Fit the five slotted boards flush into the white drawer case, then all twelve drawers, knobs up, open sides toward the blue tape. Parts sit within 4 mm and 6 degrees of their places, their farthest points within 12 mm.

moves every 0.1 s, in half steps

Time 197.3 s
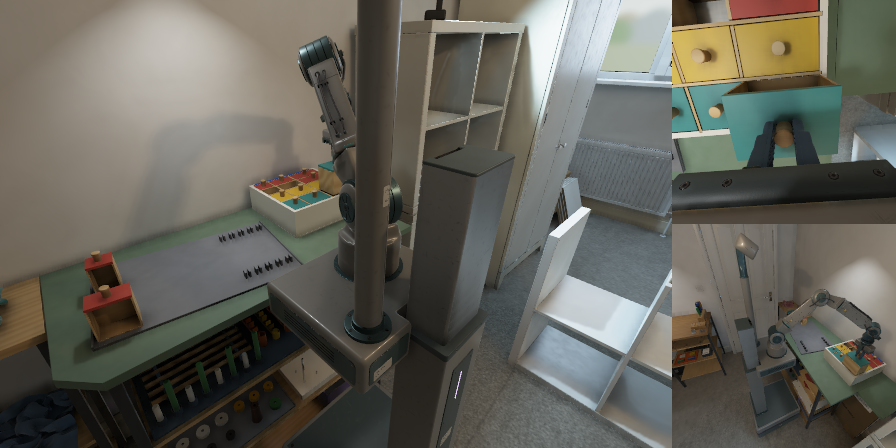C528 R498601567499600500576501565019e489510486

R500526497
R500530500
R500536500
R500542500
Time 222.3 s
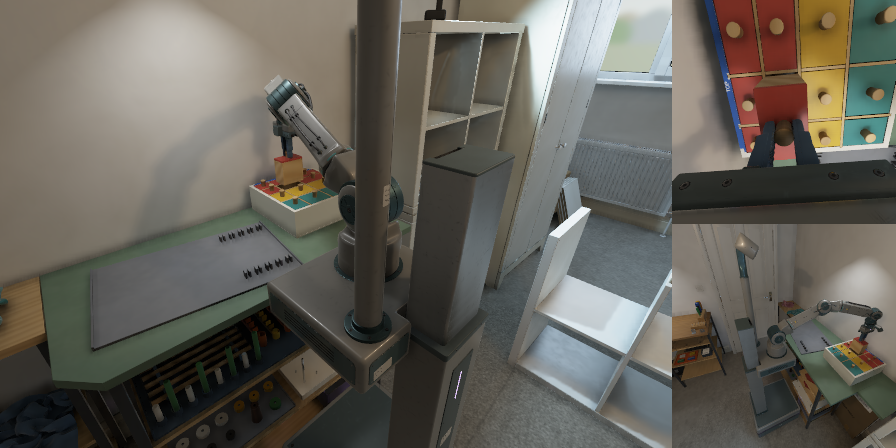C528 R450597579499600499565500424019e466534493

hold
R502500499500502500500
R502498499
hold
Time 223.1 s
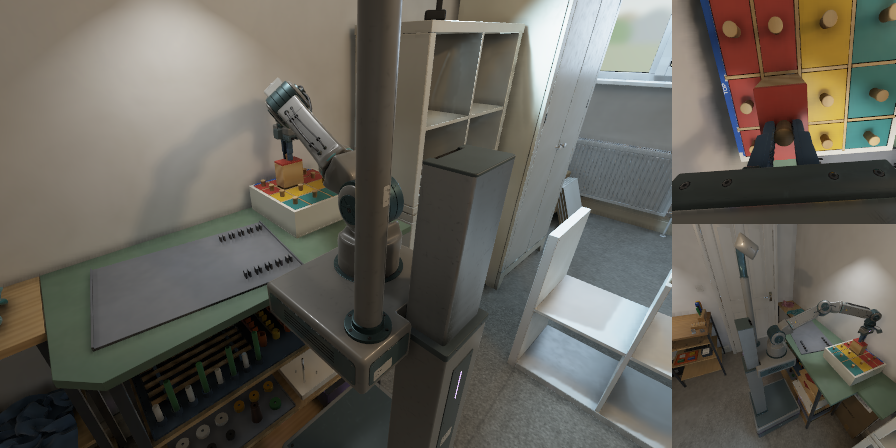C528 R450600579499600499564500423019e466535493

R497522500
R500526500
R500530500
R500536500
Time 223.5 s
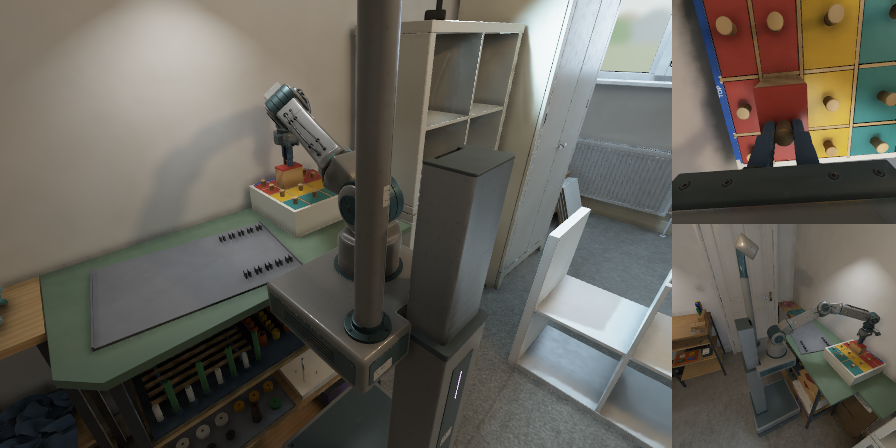C528 R450606579500600499564499423019e465537493

R499542498
R500550500
R500554500
R502556499
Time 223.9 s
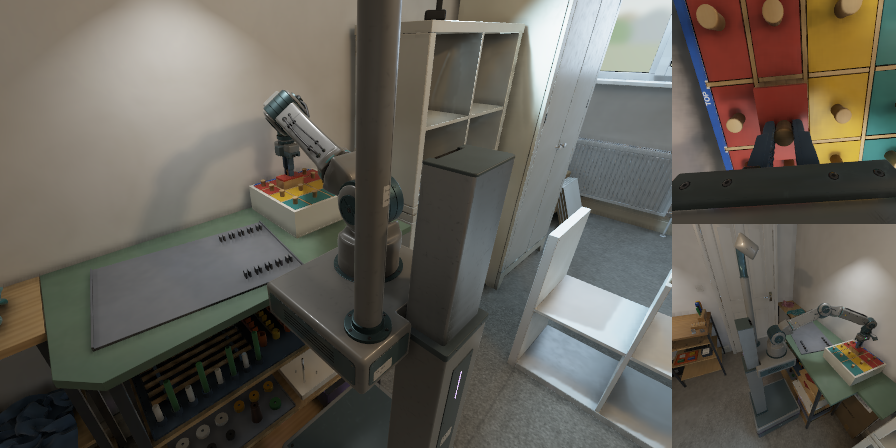C528 R450616579500600499564499423019e464541494

R499550498
R499538498
R500528500
R500516500
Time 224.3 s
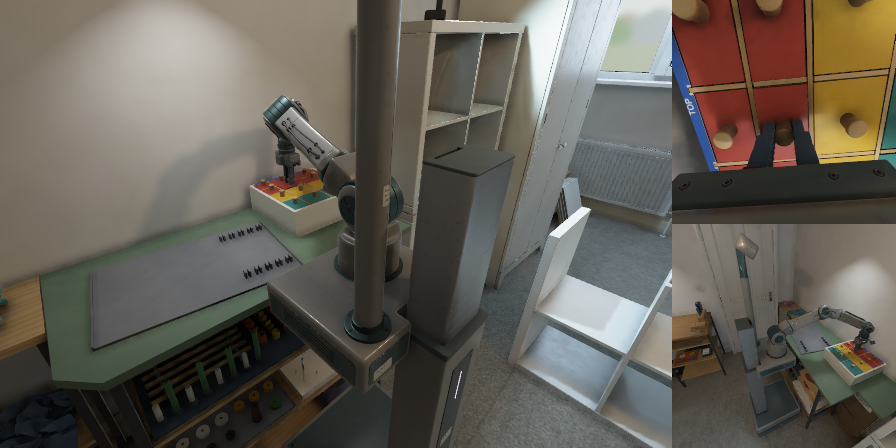C528 R450626578500600498564499423019e463544495

R500510500
hold
hold
hold
R501502502500500500523
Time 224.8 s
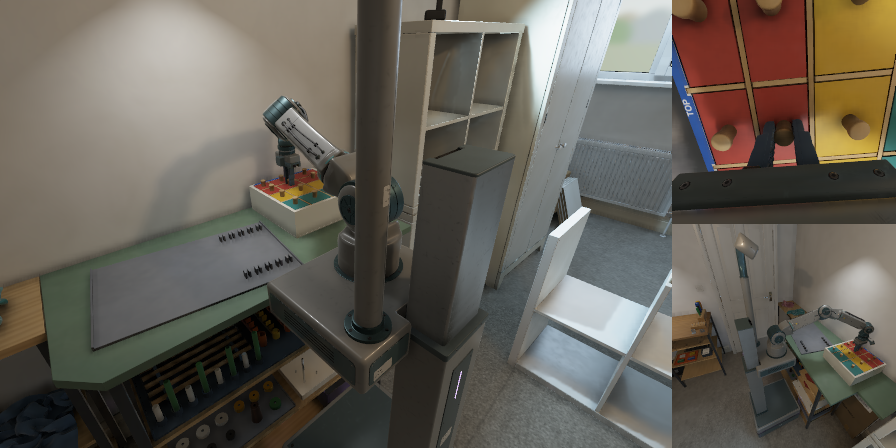C528 R450626578499600499564499423019e463545495

R501500502
hold
hold
hold
hold
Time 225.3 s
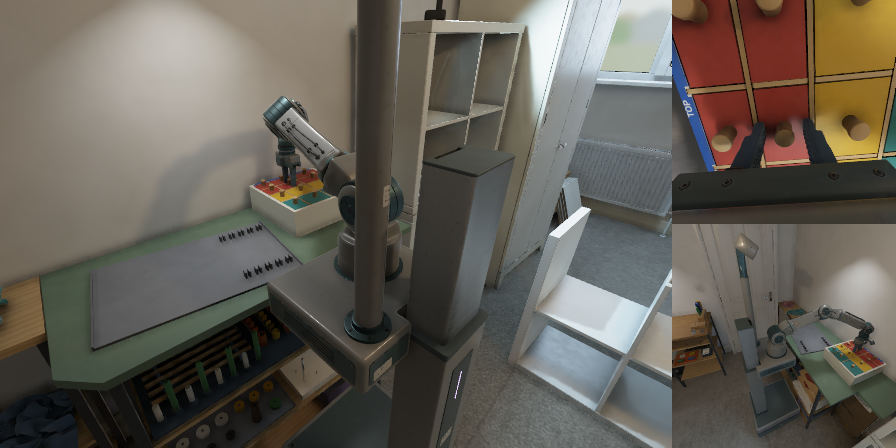C528 R450626579499600499564499423042e463545495

R500484500e494498495
R499466498e497488492
R499442496e503474490
R502420493
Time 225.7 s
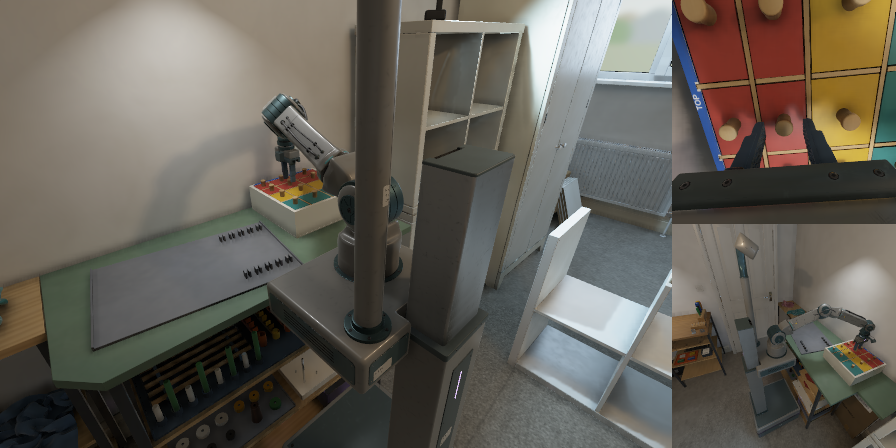C528 R450619578499600499564499423042e462542494

R511404477
R520402456
R529414431500502500500
R538434413
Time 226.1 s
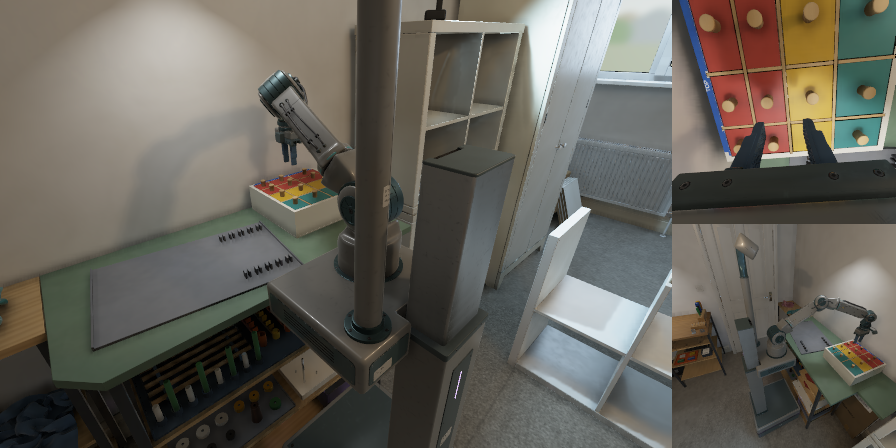C528 R453602572499600499564500423042e463525484

R541462400
R545482395e504420410
R545494395
R543500399
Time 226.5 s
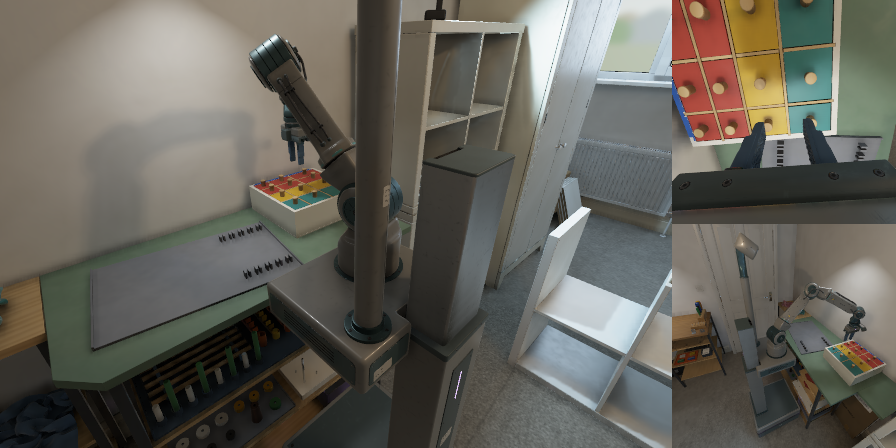C528 R462594548499600499564500423042e465507465

R537508416
R528516437
R516520461
R507518480
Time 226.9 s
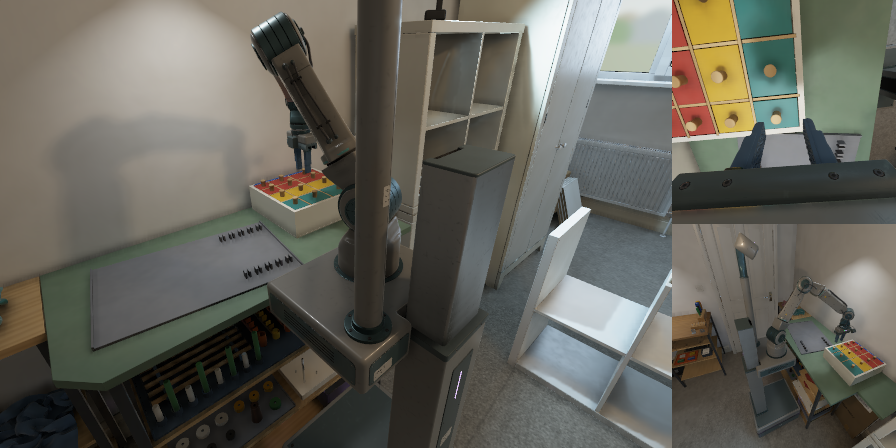C528 R469597533500600499564500423042e469499455

R502510493
hold
hold
hold
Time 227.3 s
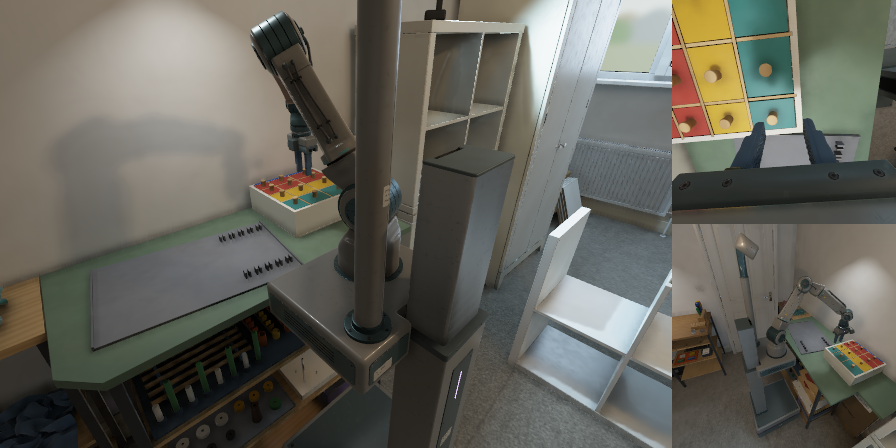C528 R469599532500600499564499423042e469499455

hold
hold
hold
hold
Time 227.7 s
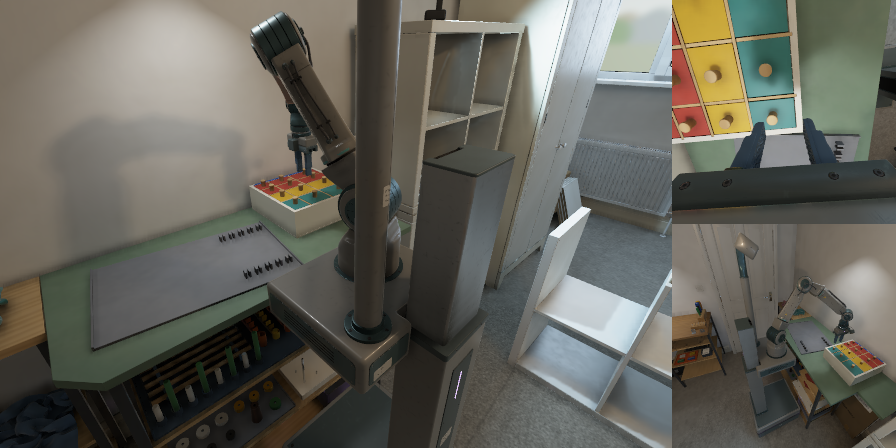C528 R469599532500600499564499423042e469499455

hold
hold
hold
hold
